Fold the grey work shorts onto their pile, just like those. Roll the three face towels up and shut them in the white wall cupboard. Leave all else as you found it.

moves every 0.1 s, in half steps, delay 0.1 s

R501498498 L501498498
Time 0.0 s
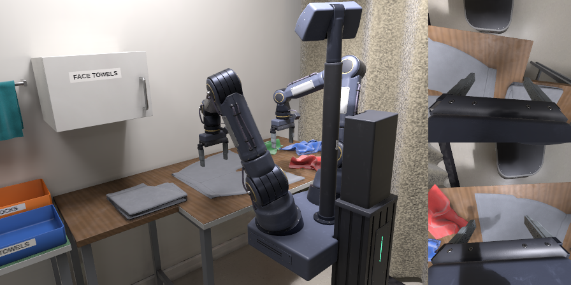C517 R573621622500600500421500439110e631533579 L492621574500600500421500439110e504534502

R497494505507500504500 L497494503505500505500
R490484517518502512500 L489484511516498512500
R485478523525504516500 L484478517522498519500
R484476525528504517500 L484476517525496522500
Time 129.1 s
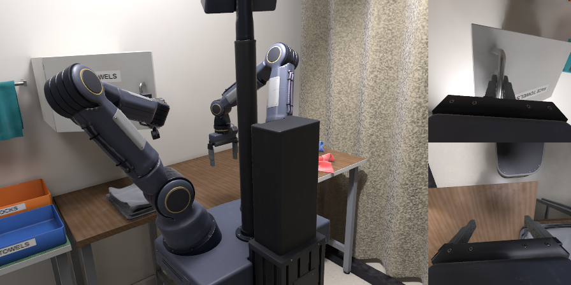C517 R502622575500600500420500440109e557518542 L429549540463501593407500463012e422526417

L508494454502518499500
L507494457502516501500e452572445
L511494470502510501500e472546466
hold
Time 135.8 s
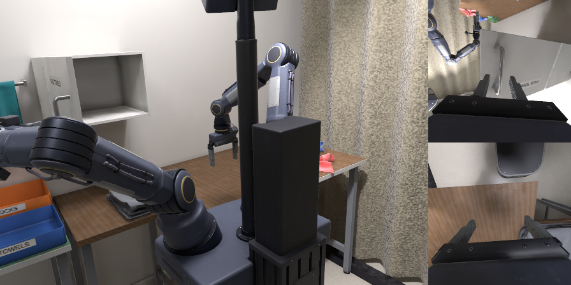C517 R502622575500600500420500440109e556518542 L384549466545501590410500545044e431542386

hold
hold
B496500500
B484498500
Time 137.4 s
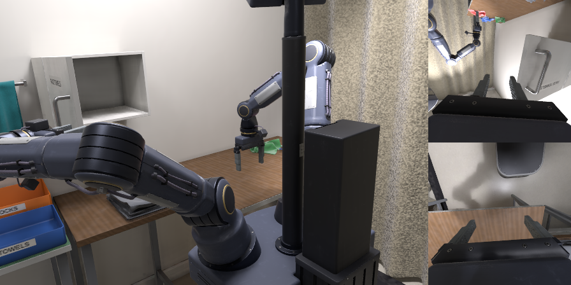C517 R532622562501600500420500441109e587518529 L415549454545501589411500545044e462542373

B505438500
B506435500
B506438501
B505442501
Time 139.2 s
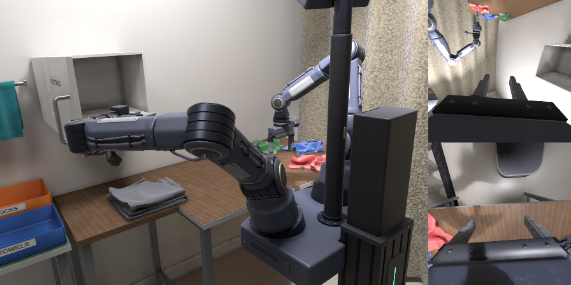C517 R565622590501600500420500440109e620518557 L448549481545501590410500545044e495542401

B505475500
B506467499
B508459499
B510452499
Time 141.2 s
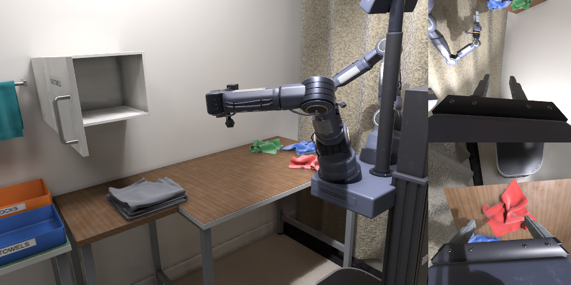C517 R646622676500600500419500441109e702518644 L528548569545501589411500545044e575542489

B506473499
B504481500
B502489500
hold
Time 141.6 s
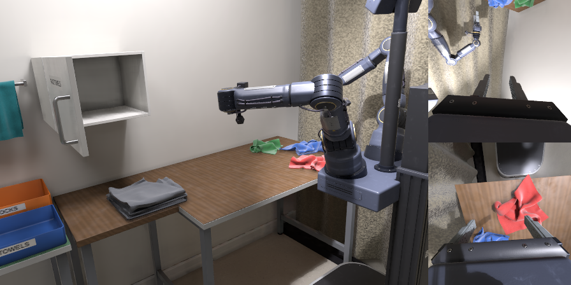C517 R654622684500600500419500441109e708518650 L535548577546501589411500546044e581542496

hold
hold
hold
hold
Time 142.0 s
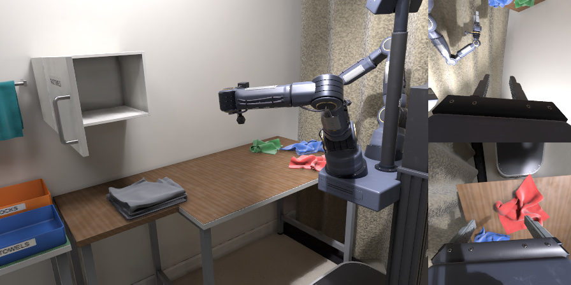C517 R654622684500600500419500441109e708518650 L535549577546501589411500546044e581542496

hold
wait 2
L505498505496500501500
L508496514490500503500
L514494527484500502500e506478515
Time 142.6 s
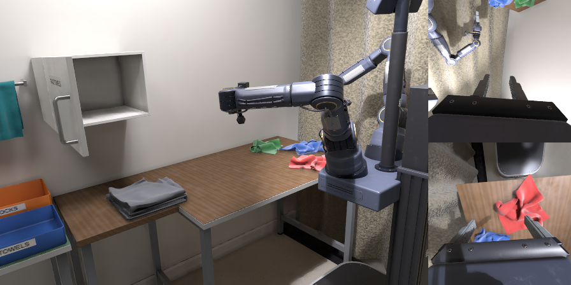C517 R654622684500600500419500442109e708518650 L535548578546503589411500546044e581540497

L517494539478500504500e508472521
L521496548471498506500e510464530
L524500560465498507500e515456541
L527504569459496509500e516450552
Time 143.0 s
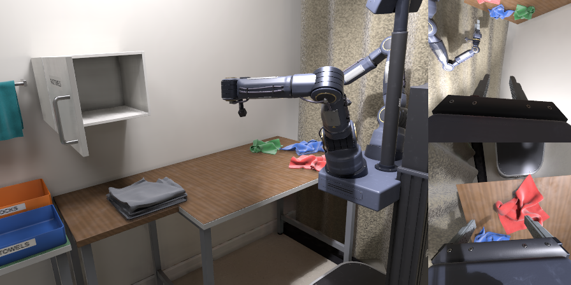C517 R654622684501600500419500442109e708518650 L539548586545520587411506545044e583533503

L530510579457496510500e518446559
L532518587454494513500e519444569
L533530592450492514500e519444578
L534540596448490516500
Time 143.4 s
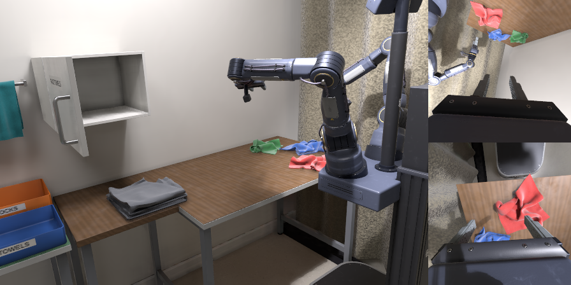C517 R654622684500600500419500442109e708518650 L544551603540549578409512539044e587522517

L535552600447490519500
L535562598449490520500
L537574600450490522500
L541586597454492523500e514476612
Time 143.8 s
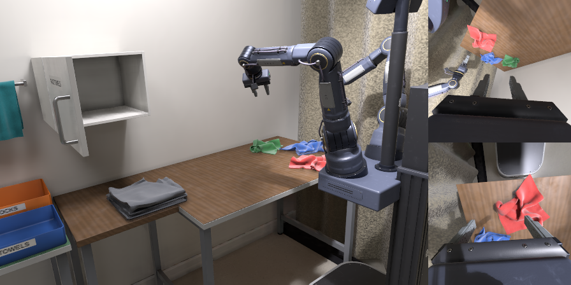C517 R654622684500600500419500442109e708518650 L551563624527579556405513527044e591513539

L544596594459494524500e511486615
L544606587463496523500e507496616
L547610581466498522500e507504616
L550618571470500519500e502512615
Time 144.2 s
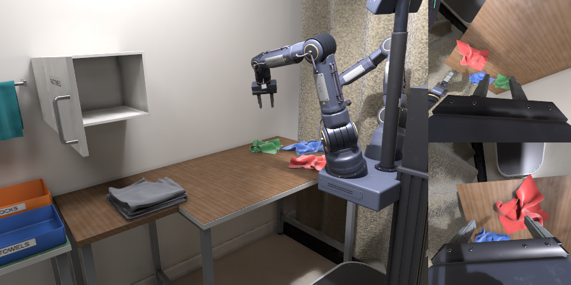C517 R654622684500600500419500442109e708518650 L559583644511595530402505521044e592511563

L554618560476502517500e500520606
L557616551479502514500e498526598
L561616541482504511500e497532596
L560606531485504506500e498534583
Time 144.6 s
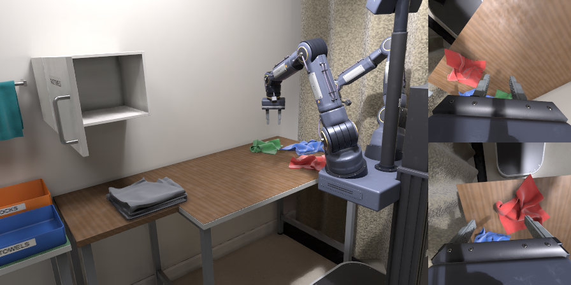C517 R654622684500600500419500441109e708518650 L571609656501599511402498522044e592517585

L560598523488506503500e495536574
L557590518492506500500e495538566
L553580511494504500500e494534555
L547566506496504499500e496530545
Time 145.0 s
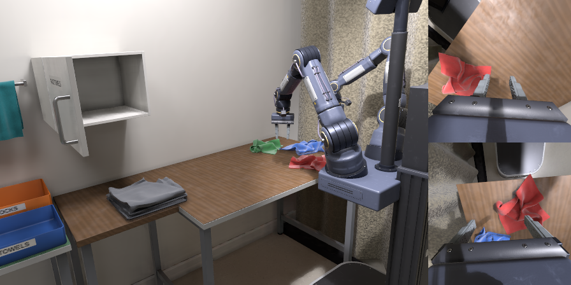C517 R654622684500600500419500442109e708518650 L582629661499600503403498526044e591524598

L538550502496504499500e495526535
L527534501498502499500e496520524
L516520500
L508508498499500498500
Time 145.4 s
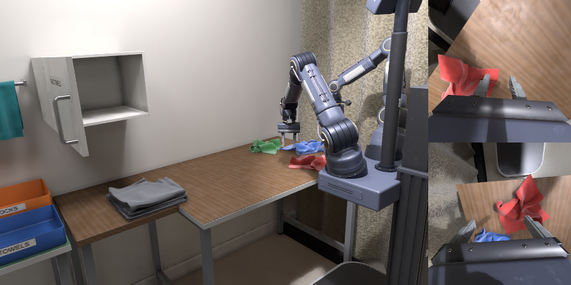C517 R654622684500600500419500442109e708518650 L590639663499600500404499528044e591528604

hold
hold
hold
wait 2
L499500496
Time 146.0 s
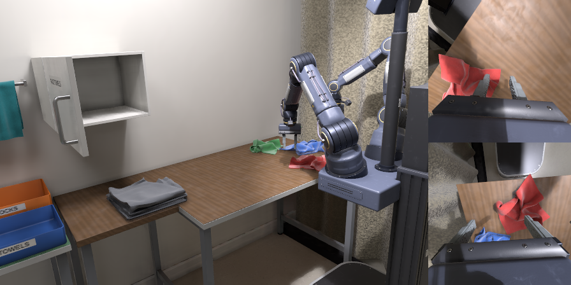C517 R654622684500600500419500442109e708518650 L590639662500600500404500528044e591528604

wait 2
L499498496
hold
R499498498500500500460 L499498498500500500490
R496498501500490500460
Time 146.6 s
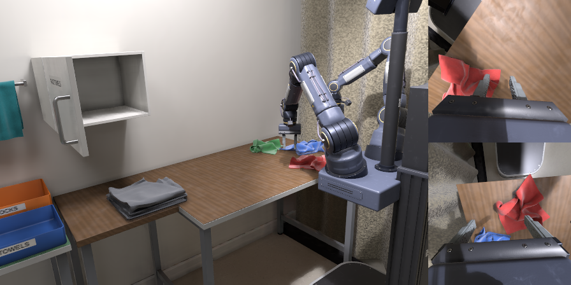C517 R654622684500600500419500442109e708518650 L590639662500600500404500528044e590528604

R493500506500476500460
R491502511500470500500
R489502511498468501500 L500500500
R487502512498468501500 L502500499499500498500
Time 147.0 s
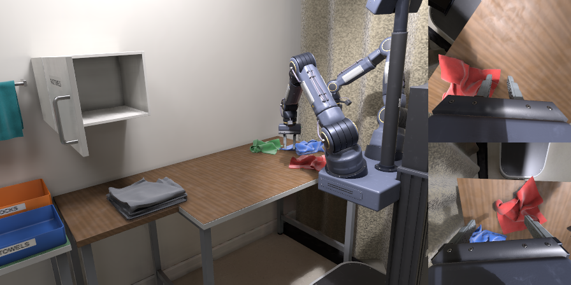C517 R653622686500600499429500429109e707519653 L590639662500600500404500528034e590528604

R487504512500468500500 L502500499
R487506512500468500460 L502502499
R486506510500468500460
R485508512500468500464 L500502500
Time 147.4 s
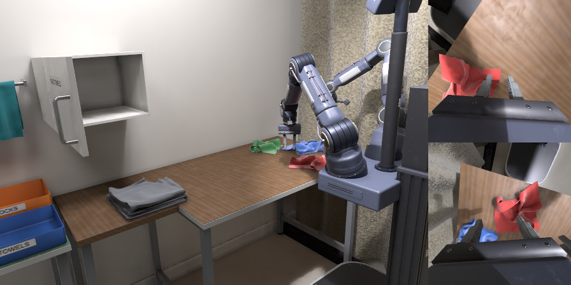C517 R650623689501600498448499415069e705521657 L590640663501600499404501528034e590529605

R483508513500468500500 L501502502501500498500
R483510513498466501500 L502502501
R483510513498468501500 L502502501
R483512513500468500500 L502502501
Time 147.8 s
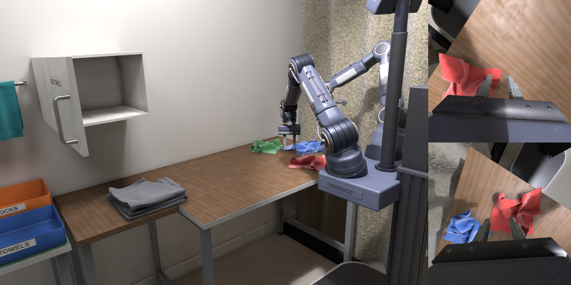C517 R646626692501600497469498405034e702524662 L590640663502600500404502528034e590529605

R483514513500468500500 L501504504
R481514513500468500500 L501504504499500498500
R479514514500468500500 L503504503
R478516512500468500500 L502504501
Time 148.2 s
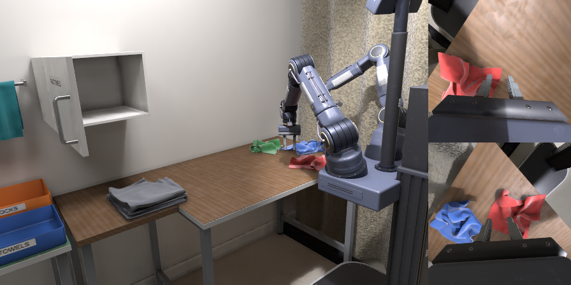C517 R642629695502600497492497400034e699528667 L591642664503600499404503528034e589530606

R481518513500468500500 L502506501
R481518513498468501500 L503506503
R479518514498468501500 L503506503499500498500
R477520515500468500500 L503506503
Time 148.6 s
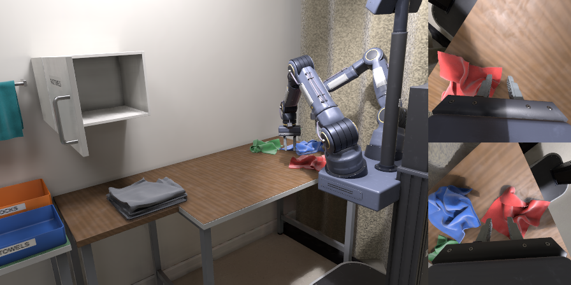C517 R638633699502600497516496401034e696533672 L591643665503600499404503528034e589532608

R477520515500468500500 L501508504
R476522513500468500500 L504508505
R477522515500468500500 L504508505
R477524515500468500500 L503508503499500498500
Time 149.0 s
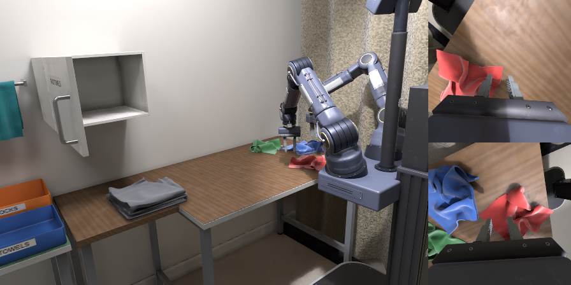C517 R633637702503600497538496407034e692538677 L592645667504600499404504528034e589533609

R477524515500468500500 L503508503
R477526515500468500500 L504510505
R475526515498468501500 L505512505
R473536514499468502500 L506522507
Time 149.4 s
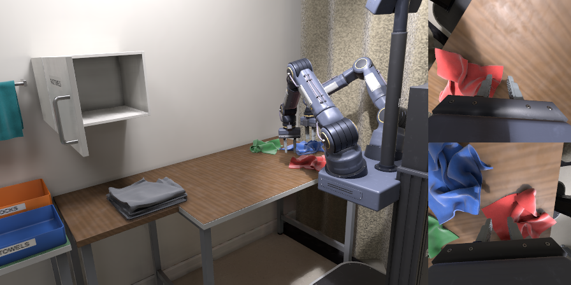C517 R628643705504600497558495419034e687545681 L593647668505600499404505528034e589535611

R471546514501468502500e477550529 L506532509
R469556515501468502500 L507540511
R469562515498470501500 L507546511
R477544508500480500500 L506532507
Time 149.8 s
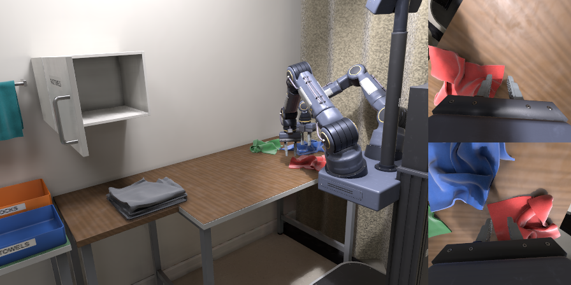C517 R622653709504600497575495435034e682555687 L594654670505600498404505528034e590540617

L502514501
R498500499502498501500
R501498498
L499500498
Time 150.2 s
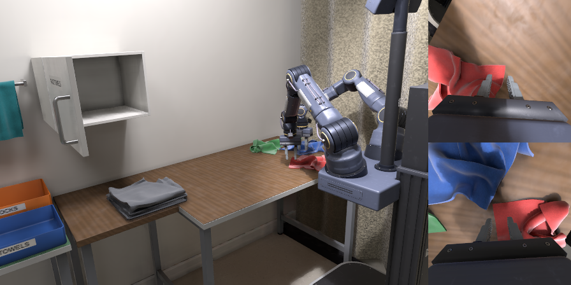C517 R620657710504600497580495440034e680558688 L594657671505600499404505528034e590542618

R501508498 L499510498
R499522498 L499522498
R499532498 L499532498
R499532498 L499534498
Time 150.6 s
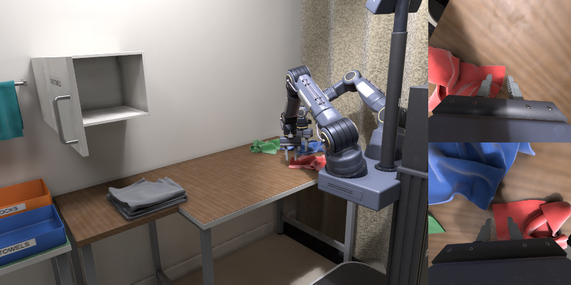C517 R620661710504600497580495440034e679560688 L594661671505600499404505528034e590544620

R501532498 L499532498
R501532498 L499530496
R499520498 L499522496501502498500
R499508498
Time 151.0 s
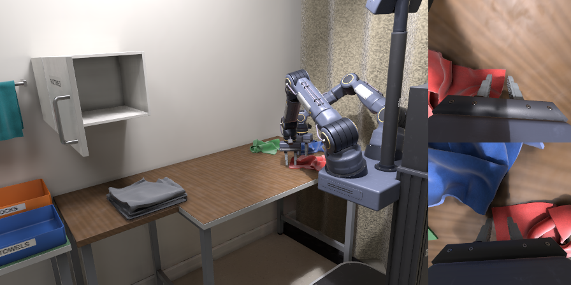C517 R620668710504600497580495440034e678563689 L594667671505600498404505528034e589548622

L499500498500500500500
hold
hold
hold
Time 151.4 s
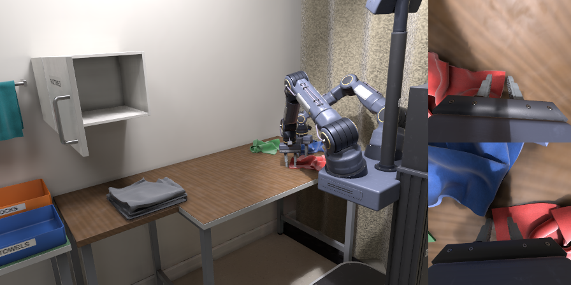C517 R620668710504600497580495440034e677563689 L594668671505600499404505528034e589548622

hold
hold
R502496499
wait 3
R499500498
R499502498 L499502498
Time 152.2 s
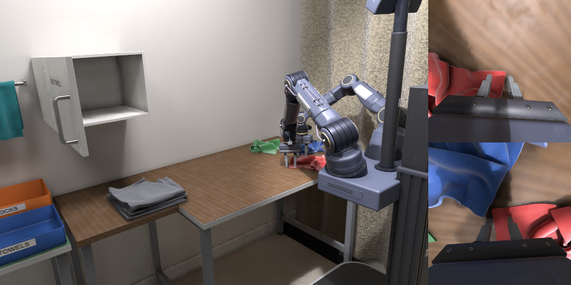C517 R620668710504600497580495440034e678563689 L594668671505600499404505528034e589548622

R499504498 L499504498
R501504498 L501506498
R501504498 L501504498
R501504498 L501506498
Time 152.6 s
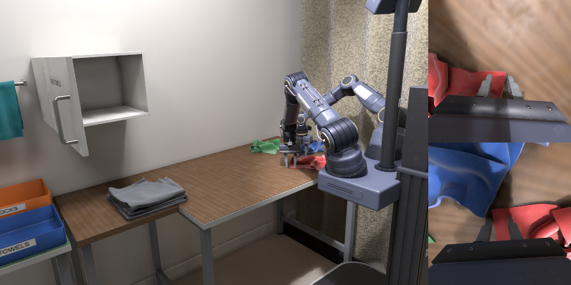C517 R620669710504600497580495440034e677564690 L594669671505600499404505528034e589549623

R499504498498500501490 L499506498500500500494
R499504498498500499490 L499504498499500498500
R501504498498500499490 L499504498499500496486
R501504498498500499500 L499504498499500496500
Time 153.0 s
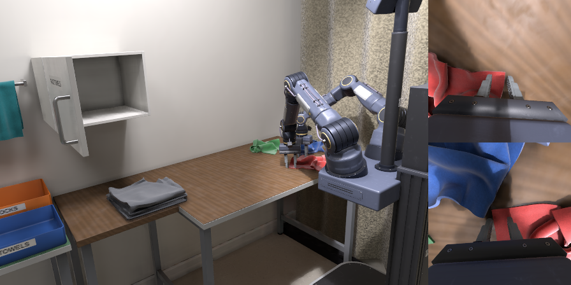C517 R620669710505600496579493440024e677565690 L594669671507600498404507528034e588550623

R499504498497500497490 L501504498499500496466
R499504498497500497490 L501504498499500496500
R499504498499500496490 L501504498498500494500
hold
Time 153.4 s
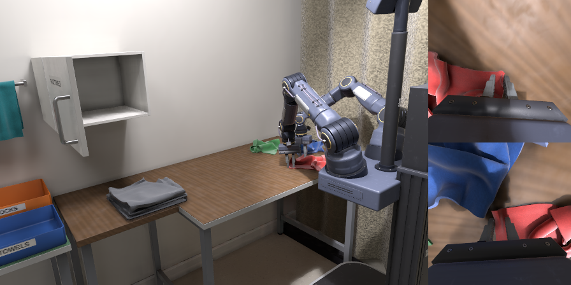C517 R620669710507600494579490440016e676566690 L594669671510599497405510528005e586550622

R499504498500500500492
R499504498500500500493
hold
hold
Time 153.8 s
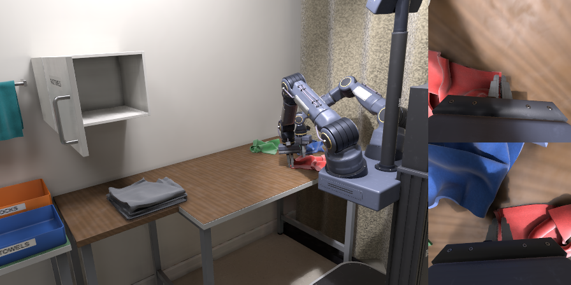C517 R620669710508599494579489440007e675566690 L594669671511599497405511528004e585551622

hold
R502476499503498503500 L497478497503512503500
R502452499504496507500 L496454495504520507500
R501456498 L500458494504516505500
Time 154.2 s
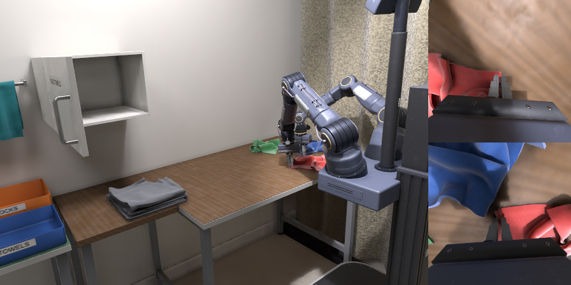C517 R620665710506600495580492441006e678562689 L594665671508600498407508535004e586547620

R501482496501500502495 L501480496
R499498498500500500500 L499498498500502500500
R499496498 L499496498501504502500
R503474497503498503500 L500476494502514506500
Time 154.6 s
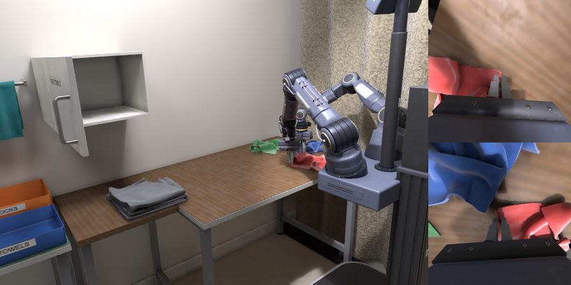C517 R620662710505600495580493441005e678561689 L594663671507600498408507539004e587545619

R505450496506498507500 L498450492504524507500
R507436496506498509500 L495436491505530509500
R504434493506498507500 L493434489505530509500
R504430491504502505500 L491430488502522506500
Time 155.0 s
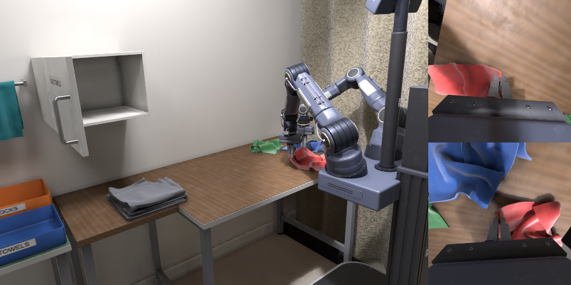C517 R621651709501600499581499442004e684552685 L593651669501600500417500556004e588537613

R503424487501508502500 L486426485501516502500
R503418481500512500500 L481420484500514500500
R504420476500512500500 L476420482500512500500
R502418477500510500500 L473418478498510501500
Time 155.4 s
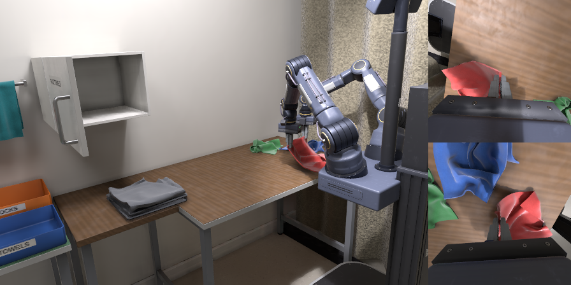C517 R622635706500600500577500436004e688542680 L589635667500600501423500564004e586529603

R501414475500510500500e517464472 L473414476500512500500
R499414473500512500500e515466473 L473414476500512500500
R501416473500512500500e513468472 L471416477500512500500
R500418475500512500500 L473420478498512501500
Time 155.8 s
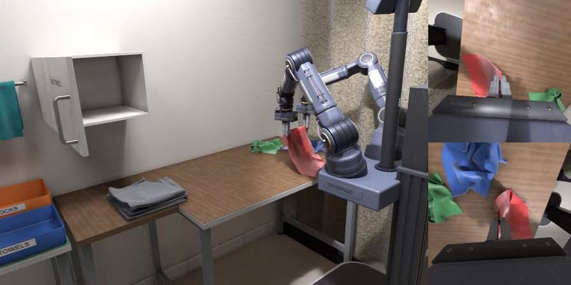C517 R622618701499600500572501431004e692534673 L584618662500600501428499570004e584523592

R497418474500514500500 L474418480500512500500
R497420472500514500500 L474420480500512500500
R495420472500512500500 L470418481500514500500
R494420471499512498500 L471422483498514501500
